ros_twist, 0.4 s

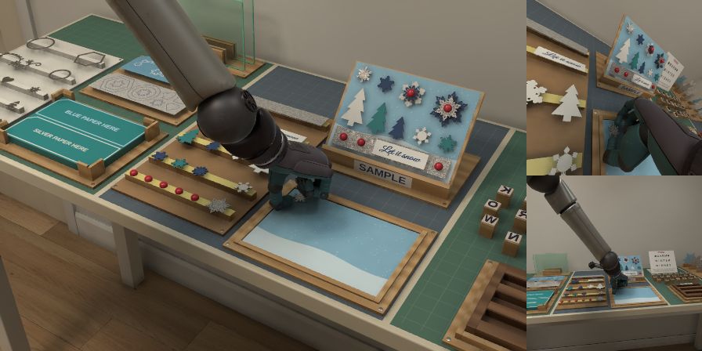R 404 -484 -3, 3 -4 -100, 65 -76 5, 13, tips 17 26 106, 18 65 107, 6 44 68, -10 41 60, -22 40 54. Base. Camera -425 -612 644, 80 18 -58, 21 -98 -2

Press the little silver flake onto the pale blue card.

twist: {linear: {x: -0.034, y: 0.036, z: 0.030}, angular: {x: 0.15, y: 0.13, z: 0.00}}
gripper: {position: 0.016}
thumb: {thumb_x: 0.000, thumb_y: 0.003, thumb_z: 0.000}
index: {index_x: 0.000, index_y: 0.000, index_z: 0.000}
middle: {middle_x: 0.000, middle_y: 0.000, middle_z: 0.004}
ring: {ring_x: 0.000, ring_y: 0.000, ring_z: 0.006}
little: {little_x: -0.003, little_y: 0.001, little_z: 0.001}
cmd_vel: {linear: {x: 0.000, y: 0.000}, angular: {z: 0.000}}
